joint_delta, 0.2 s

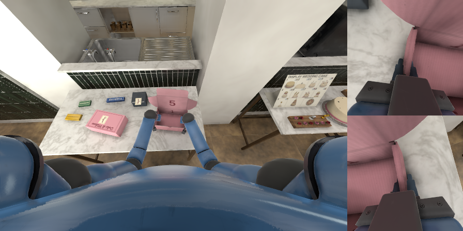R joints -19 4 86 -10 -71 27, 520 -101 21, 38 -4 -93, -11 -99 0, 14. L joints -10 5 86 -2 -68 4, 545 137 26, 39 -4 -92, -11 -99 0, 14. Torso joints 757. Base. Head 0 60. Camera 92 -1 866, 50 0 -87, 0 -100 0

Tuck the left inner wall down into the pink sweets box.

R499500492497513504498 L501505465501528499497 T499 B500500500 E499500
